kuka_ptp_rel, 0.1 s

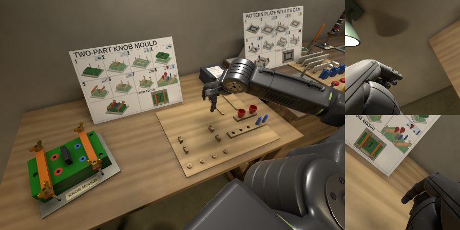R joints 117 107 -117 129 57 -69 50, 394 -444 126, 0 1 -100, 93 -37 0, 37, tips 13 6 104, 13 73 105, 5 36 62, -8 34 55, -18 33 50. L joints -6 119 25 109 104 -64 33, 476 342 345, 0 0 -100, -100 0 0, 81, tips 13 10 103, 18 -89 104, 3 -90 105, -11 -90 102, -24 -88 86. Torso joints 665. Base. Head -38 46. Camera 115 -51 537, 55 -43 -72, -62 -78 0

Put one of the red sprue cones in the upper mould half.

R: PTP_REL {A1 -0.07, A2 3.15, A3 1.46, A4 -2.21, A5 0.97, A6 0.81, A7 -4.38}
R: GRIP(37.0)
L: PTP_REL {A1 -0.03, A2 0.03, A3 0.02, A4 -0.05, A5 0.04, A6 0.00, A7 -0.03}
